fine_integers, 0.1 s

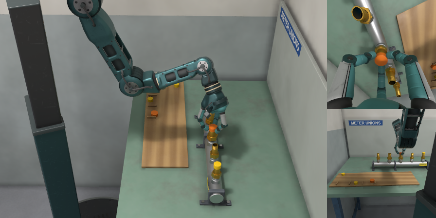R 459 -214 966, 0 0 -100, -27 96 0, 30, tips 0 -24 151, 19 11 152, -21 12 152. Base. Camera -158 -1288 1960, 29 75 -60, 93 -36 0
45862,-21374,96553,-4245,31115,13,2959,0,-2352,15139,1909,1102,15236,-2054,1186,15209,0,0,0

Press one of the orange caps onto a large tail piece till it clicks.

45849,-21385,96382,-4246,31139,28,3266,0,-2551,15082,2055,1200,15182,-2203,1286,15154,15,-1,-1
